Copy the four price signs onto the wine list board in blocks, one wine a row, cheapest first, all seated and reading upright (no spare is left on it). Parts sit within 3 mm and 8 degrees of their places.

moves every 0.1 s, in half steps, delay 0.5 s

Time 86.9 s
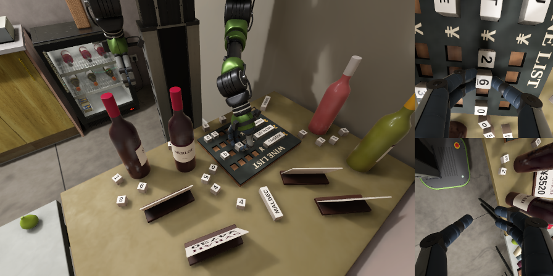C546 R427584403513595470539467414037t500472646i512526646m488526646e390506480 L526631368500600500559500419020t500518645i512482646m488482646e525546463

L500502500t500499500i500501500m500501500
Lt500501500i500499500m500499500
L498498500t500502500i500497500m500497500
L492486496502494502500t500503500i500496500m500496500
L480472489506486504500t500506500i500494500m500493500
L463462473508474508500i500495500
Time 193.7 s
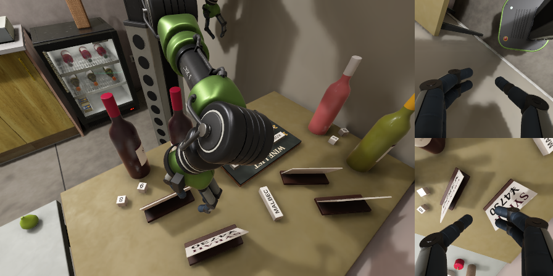C546 R490596297500600500591500460037t500472646i512526646m488526646e478523370 L509585527530595487413532537036t500527645i512474646m488474646e427508551

done
